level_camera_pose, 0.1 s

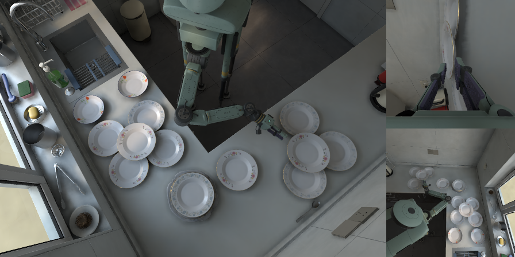R 446 1178 354, 80 26 -54, -22 96 15, 19. Base. Camera 2053, -4 95 32, 100 5 0
R612794339580526446478596515019 B500500500

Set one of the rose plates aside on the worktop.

R614796337580526446479597514019
